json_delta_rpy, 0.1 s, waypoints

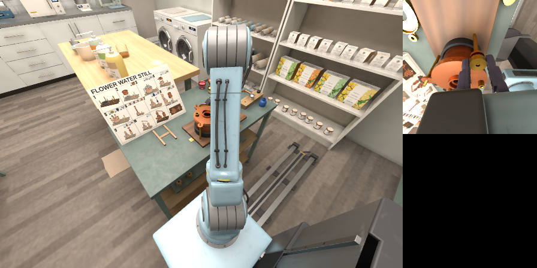R 412 -348 137, 0 0 -100, -97 -25 0, 27. Base. Camera 0 134 643, 51 -43 -75, -65 -76 0

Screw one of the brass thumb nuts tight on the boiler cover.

{"arm": {"position": {"x": -0.2, "y": -8.8, "z": 0.0}, "rotation": {"roll": 0.3, "pitch": -0.1, "yaw": -38.1}, "grip": 0.00}}
